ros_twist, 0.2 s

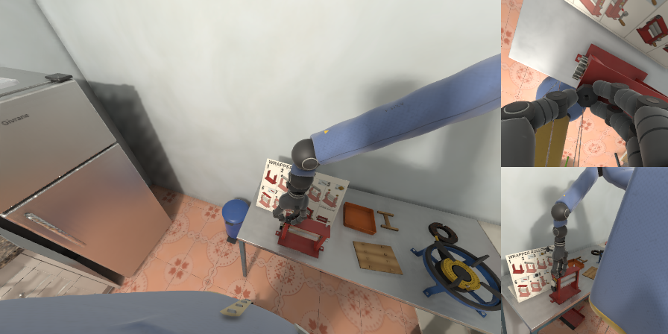R 528 18 212, -1 0 -100, 43 -90 0, 17, tips 0 -20 175, 15 20 177, -15 19 177. Camera 133 29 878, 66 28 -70, 38 -92 0

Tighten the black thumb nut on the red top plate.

twist: {linear: {x: 0.005, y: 0.001, z: -0.001}, angular: {x: -0.05, y: -0.01, z: -1.83}}
gripper: {position: 0.002}
thumb: {thumb_x: 0.000, thumb_y: 0.000, thumb_z: 0.000}
index: {index_x: 0.000, index_y: 0.000, index_z: 0.000}
middle: {middle_x: 0.000, middle_y: 0.000, middle_z: 0.000}
